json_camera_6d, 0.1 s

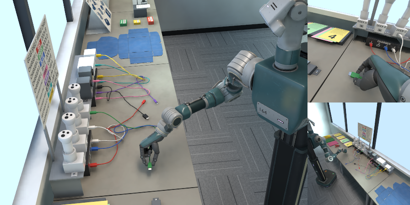R -19 261 1589, 4 99 14, -100 3 3, 5, tips 15 32 124, 16 59 125, 6 44 70, -10 40 61, -20 39 55. Base. Camera 1168, -5 -82 -57
{"arm": {"position": [-0.019, 0.261, 1.589], "rotation": [-0.028, 0.138, -0.990, -0.999, 0.034, 0.033], "gripper": 0.005, "thumb": [0.015, 0.032, 0.124], "index": [0.016, 0.059, 0.125], "middle": [0.006, 0.044, 0.070], "ring": [-0.010, 0.040, 0.061], "little": [-0.020, 0.039, 0.055]}, "base": [0.000, 0.000, 0.000]}

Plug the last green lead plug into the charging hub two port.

{"arm": {"position": [-0.020, 0.250, 1.581], "rotation": [-0.027, 0.137, -0.990, -0.999, 0.036, 0.032], "gripper": 0.000, "thumb": [0.017, 0.039, 0.122], "index": [0.017, 0.052, 0.123], "middle": [0.006, 0.044, 0.067], "ring": [-0.010, 0.040, 0.058], "little": [-0.021, 0.039, 0.053]}, "base": [0.000, 0.000, 0.000]}
